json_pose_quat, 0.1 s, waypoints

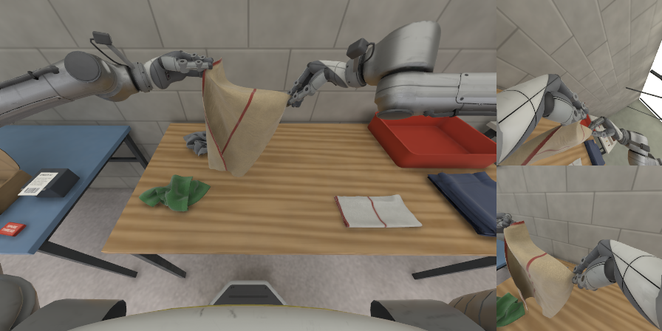R 579 -124 395, 6 58 -81, 97 14 17, 0, tips 18 50 134, 26 58 137, 4 45 133, -11 50 131. L 592 102 476, -21 -98 0, -98 21 0, 0, tips 18 -48 134, 27 -53 135, 7 -52 136, -11 -51 131. Base. Head 0 49. Camera 133 0 624, 66 0 -75, 0 -100 0
{"right": {"position": [0.579, -0.124, 0.395], "rotation": [0.172, -0.602, -0.737, -0.256], "gripper": 0.000, "thumb": [0.018, 0.050, 0.134], "index": [0.026, 0.058, 0.137], "middle": [0.004, 0.045, 0.133], "ring": [-0.011, 0.050, 0.131]}, "left": {"position": [0.592, 0.102, 0.476], "rotation": [0.551, 0.445, -0.551, 0.442], "gripper": 0.000, "thumb": [0.018, -0.048, 0.134], "index": [0.027, -0.053, 0.135], "middle": [0.007, -0.052, 0.136], "ring": [-0.011, -0.051, 0.131]}, "base": [0.000, 0.000, 0.000], "head": [0.001, 0.848]}

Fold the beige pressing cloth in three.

{"right": {"position": [0.582, -0.125, 0.424], "rotation": [0.115, -0.610, -0.748, -0.233], "thumb": [0.023, 0.082, 0.116], "index": [0.019, 0.033, 0.125], "middle": [0.006, 0.041, 0.129], "ring": [-0.011, 0.052, 0.131]}, "left": {"position": [0.590, 0.111, 0.461], "rotation": [0.551, 0.446, -0.549, 0.444], "thumb": [0.019, -0.064, 0.128], "index": [0.023, -0.043, 0.132], "middle": [0.006, -0.046, 0.133]}, "base": [0.000, 0.001, 0.000], "head": [-0.014, 0.844]}
